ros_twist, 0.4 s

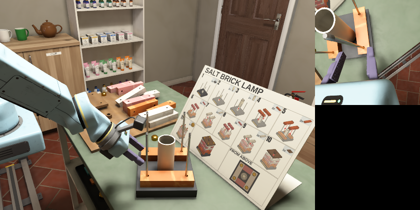R 361 -414 132, 60 -36 -72, -52 -86 0, 49. Base. Camera 119 -842 544, 51 73 -46, 83 -56 2

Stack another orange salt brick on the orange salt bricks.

twist: {linear: {x: 0.035, y: 0.034, z: 0.198}, angular: {x: 0.09, y: 0.16, z: 0.21}}
gripper: {position: 0.000}
cmd_vel: {linear: {x: 0.000, y: 0.000}, angular: {z: 0.000}}
